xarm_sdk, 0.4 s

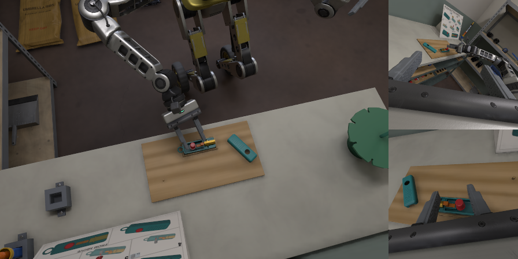R 565 -363 75, 85 12 -51, 13 -99 -1, 50. L 375 174 291, 43 -89 -13, -81 -45 39, 110. Camera 788 -470 869, -31 14 -94, 38 92 2
right.set_servo_cartesian([564.9, -362.8, 75.4, -178.6, -59.2, 6.2])
right.set_gripper_position(389)
left.set_servo_cartesian([375.4, 174.0, 290.9, 109.0, -65.9, 8.3])
left.set_gripper_position(850)

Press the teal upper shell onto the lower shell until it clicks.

right.set_servo_cartesian([596.5, -289.9, 80.6, -180.0, -53.8, 14.4])
right.set_gripper_position(459)
left.set_servo_cartesian([375.6, 174.2, 290.7, 108.9, -65.9, 8.3])
